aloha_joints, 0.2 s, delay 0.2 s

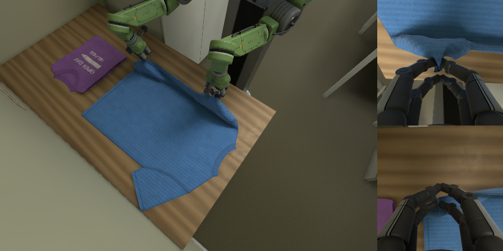R joints 10 -10 60 42 117 145 18, 418 -277 829, -34 -2 -94, -6 100 0, 0, tips 18 -3 147, 18 6 148, -18 4 145, -18 -12 145. L joints -9 -41 84 58 56 -140 159, 376 144 882, -15 -1 -99, 9 -100 0, 0, tips 18 4 147, 18 -12 146, -18 -4 148, -18 6 147. Torso joints 751. Base. Camera 823 369 1576, -32 -27 -91, -67 75 1
[-0.150, -0.720, 1.457, 1.020, 0.978, -2.445, 2.767, 0.00, 0.018, 0.004, 0.147, 0.018, -0.012, 0.146, -0.018, -0.004, 0.148, -0.018, 0.006, 0.147, 0.173, -0.172, 1.041, 0.740, 2.042, 2.539, 0.309, 0.00, 0.018, -0.003, 0.147, 0.018, 0.006, 0.148, -0.018, 0.004, 0.145, -0.018, -0.012, 0.145, 0.751, 0.000, 0.000, 0.000]

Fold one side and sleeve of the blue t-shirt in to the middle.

[-0.133, -0.521, 1.412, 0.880, 0.971, -2.456, 2.692, 0.00, 0.018, -0.011, 0.138, 0.018, 0.009, 0.136, -0.018, 0.020, 0.134, -0.018, -0.018, 0.134, 0.162, -0.067, 0.975, 0.694, 2.056, 2.524, 0.331, 0.00, 0.018, 0.028, 0.125, 0.018, -0.040, 0.112, -0.018, -0.035, 0.116, -0.018, 0.028, 0.119, 0.751, 0.000, 0.000, 0.000]
